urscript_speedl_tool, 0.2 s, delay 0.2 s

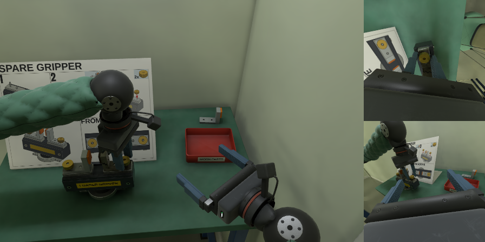R 54 463 388, -64 7 76, 76 -4 64, 110. L -137 548 474, 0 100 0, -32 0 -95, 34. Camera 1539, 1 66 75, 100 -2 0

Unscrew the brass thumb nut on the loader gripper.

speedl(in_tool([0.000, 0.000, 0.000, 0.00, 0.00, 0.00]), a=5) # right
rq_move(0) # right
speedl(in_tool([0.002, 0.000, 0.001, 0.00, 0.00, 1.43]), a=5) # left
rq_move(176) # left
